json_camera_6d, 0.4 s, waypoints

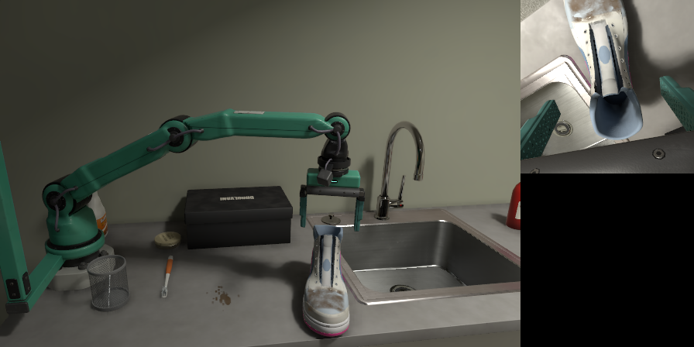R 157 111 832, -1 95 30, -99 -5 15, 107. Camera 542, 0 -95 -30
{"arm": {"position": [0.157, 0.111, 0.832], "rotation": [-0.162, 0.293, -0.942, -0.987, -0.054, 0.153], "gripper": 0.107}}

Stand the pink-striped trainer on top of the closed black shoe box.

{"arm": {"position": [0.156, 0.152, 0.844], "rotation": [-0.179, 0.292, -0.940, -0.984, -0.059, 0.169], "gripper": 0.104}}
